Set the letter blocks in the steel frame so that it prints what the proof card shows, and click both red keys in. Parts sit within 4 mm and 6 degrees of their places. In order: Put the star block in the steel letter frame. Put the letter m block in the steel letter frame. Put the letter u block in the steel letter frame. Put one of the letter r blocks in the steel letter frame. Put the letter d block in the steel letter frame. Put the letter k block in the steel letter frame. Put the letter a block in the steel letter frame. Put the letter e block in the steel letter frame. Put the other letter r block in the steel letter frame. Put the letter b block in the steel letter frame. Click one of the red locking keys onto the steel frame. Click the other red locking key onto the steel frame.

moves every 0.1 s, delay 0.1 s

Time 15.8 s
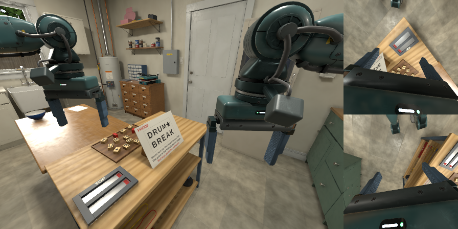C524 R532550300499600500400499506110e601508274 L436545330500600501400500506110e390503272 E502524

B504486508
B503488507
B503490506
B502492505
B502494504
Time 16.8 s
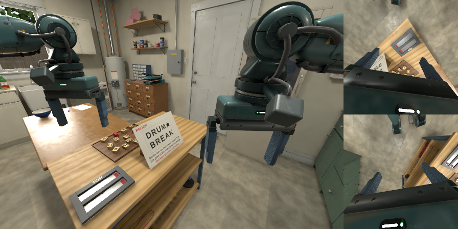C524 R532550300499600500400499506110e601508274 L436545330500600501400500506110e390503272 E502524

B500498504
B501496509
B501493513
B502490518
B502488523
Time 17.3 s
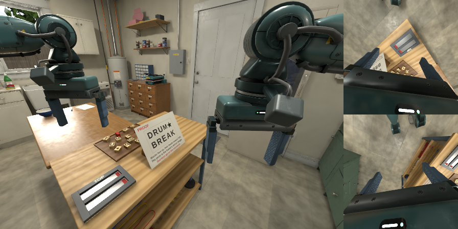C524 R532550300499600500400499506110e601508275 L436545330500600501400500506110e390503272 E502524

B502486527
B502484532
B503482536
B504480540
B504478544
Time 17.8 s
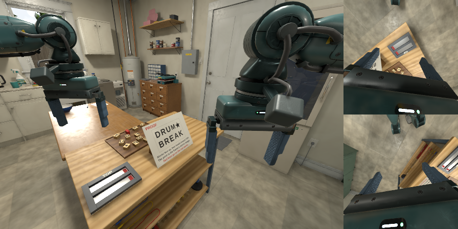C524 R532550300499600500400499506110e601508275 L436545330500600501400500506110e390503272 E502524

B504476548
B504474552
B505472555
B506470558
B506469562
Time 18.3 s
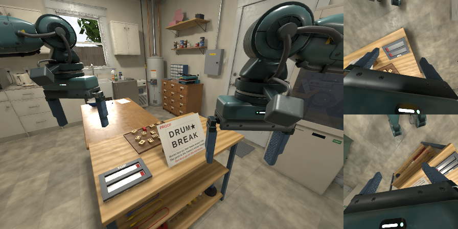C524 R532550300499600500400499506110e601508275 L436545330500600501400500506110e390503272 E502524

B506468565
B506466567
B507464570
B507463573
B508463575
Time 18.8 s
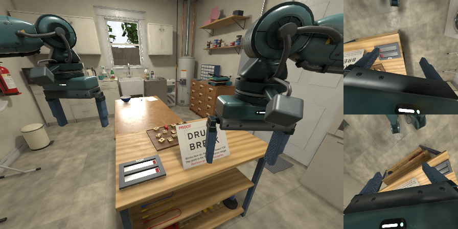C524 R532550300500600500400499506110e601508275 L436545330500600501400500506110e390503272 E502524

B508461577
B508460579
B508460580
B509460581
B509459582
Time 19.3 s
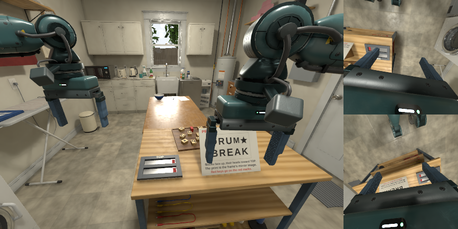C524 R532550300499600500400499506110e601508275 L436545330500600501400500506110e389503272 E502524

B509459582
B508458583
B508459583
B508458583
B509459582
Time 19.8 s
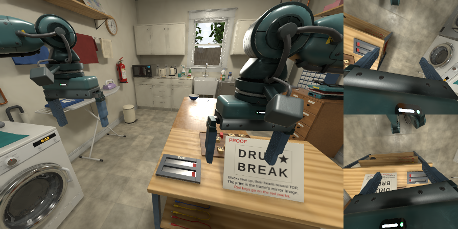C524 R532550300499600500400499506110e601508275 L436545330500600501400500506110e389503272 E502524

B509459581
B509460581
B508460579
B508461578
B507462576
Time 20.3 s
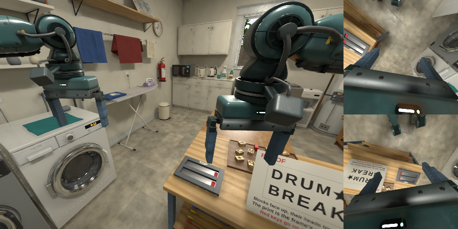C524 R532550300499600500400499506110e601508275 L436545330500600501400500506110e390503272 E502524

B507463573
B507464571
B507466569
B507467566
B506468563
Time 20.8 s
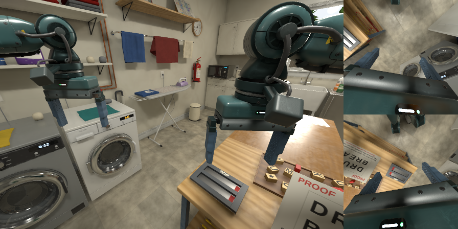C524 R532550300499600500400499506110e601508275 L436545330500600501400500506110e389503272 E502524

B506469561
B505471557
B505473554
B504475550
B504477546
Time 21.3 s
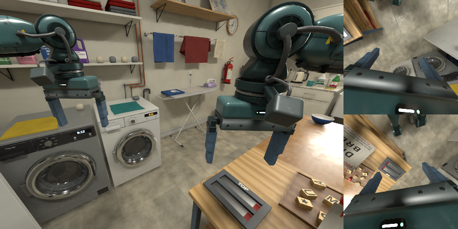C524 R532550300499600500400499506110e601508274 L436545330500600501400500506110e389503272 E502524

B504479542
B503481538
B503483533
B502485529
B502488525
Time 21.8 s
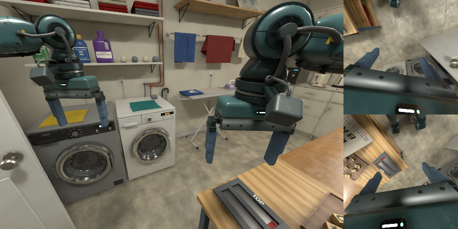C524 R532550300499600500400499506110e601508276 L436545330500600501400500506110e390503271 E502524

B501490521
B501492515
B501494510
B501497506
hold
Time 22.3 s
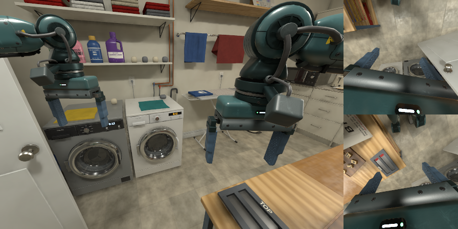C524 R532550300499600500400499506110e601508275 L436545330500600501400500506110e390503272 E502524

hold
hold
hold
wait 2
E495502
E474507
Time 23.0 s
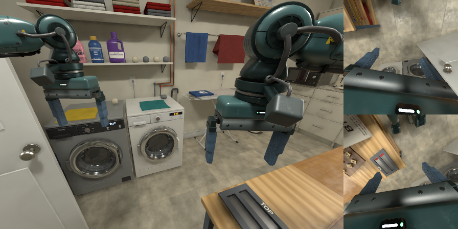C524 R532550300499600500400499506110e601508274 L436545330500600501400500506110e390503272 E502524

E442517
E408526
E384533
E377535
E388532
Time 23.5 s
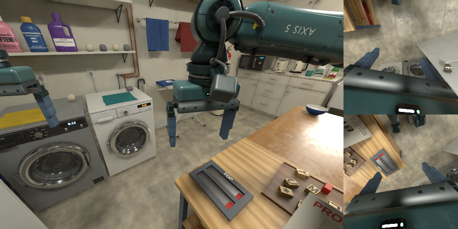C529 R508548307499600500403499475110e581506305 L407543306500600501403500475110e381501237 E485529

E417524
hold
hold
hold
hold
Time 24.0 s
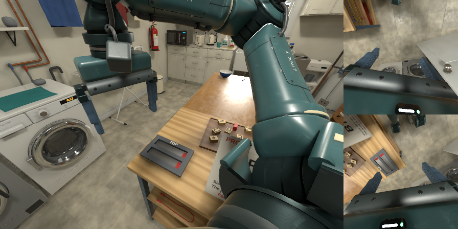C536 R474545306499600500422499438110e542503333 L383540264499600500422500437110e386498190 E461536

hold
hold
hold
R504504503500505500460
R509508508500513500460
R518516515500524500460
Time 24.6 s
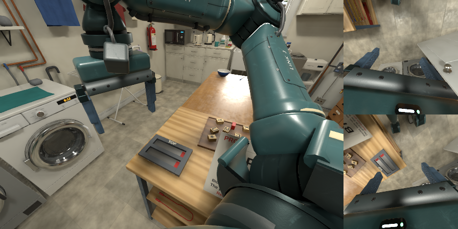C536 R475546306499600500419499441102e542503333 L382540263500600500422500437110e387498189 E460536

R526523522500535500460
R532530528500544500463e542518501
R535533531500549500500e545521499
R537534531500551500500e545526497
R538535531500552500500e544531495
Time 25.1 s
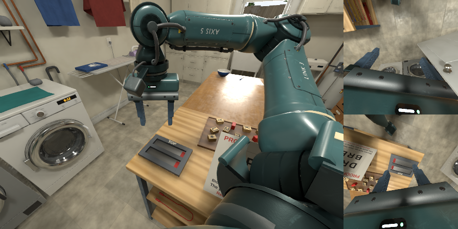C536 R488559317499600500400499500062e560512334 L382540263500600500422500437110e387498189 E460536

R538534532501552499500e543532492
R538534532501552499500
R537534531501552499500
R537535531500552500500
R537534532500551500500
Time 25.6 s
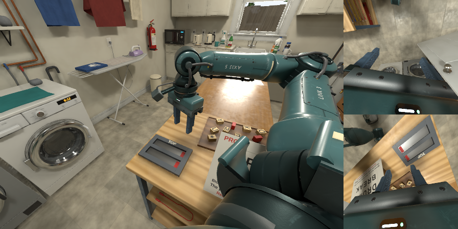C536 R509579335500600500449500586052e582529330 L382540263500600500422500437110e387498189 E460536

R538534532501551499500
R538535532501552499500
R538535532501552500500
R537534532501551500500
R537534531501552499500
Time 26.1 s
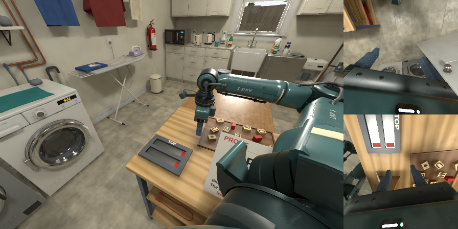C536 R529597351499600500539501592052e595545319 L382540263500600500422500437110e387498189 E460536

R537535532501552499500
R536535531501551500500
R533531529501547500500
R529527525501541500500
R520519518501529500500
